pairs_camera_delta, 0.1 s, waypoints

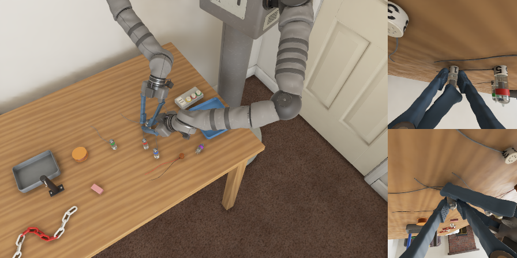R -190 -30 1181, -28 89 37, 88 39 -26, 17. L -192 -13 1208, -67 6 74, -46 74 -48, 18. Camera 1030, -1 -55 -84

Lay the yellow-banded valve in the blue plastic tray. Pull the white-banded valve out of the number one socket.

R: position x=+0 y=-8 z=-13 rotation rx=+0.1 ry=+0.3 rz=+0.0 grip=-17 | L: position x=+1 y=+1 z=+0 rotation rx=-0.1 ry=+0.1 rz=-0.2 grip=-18
